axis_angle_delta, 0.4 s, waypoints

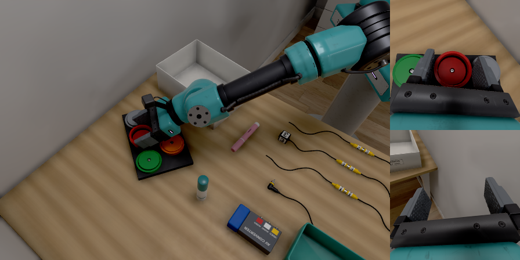R 555 -139 273, 90 14 -42, 33 -85 42, 94. L 944 359 60, 86 9 -51, 10 -99 -1, 66. Camera 860 807 677, -8 -58 -81, -99 10 3

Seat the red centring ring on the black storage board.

right position: 0.0 0.0 0.0
left position: 0.0 0.0 -0.6; rotation: -0.98 -0.19 -0.01 0.5; gripper: 5.6
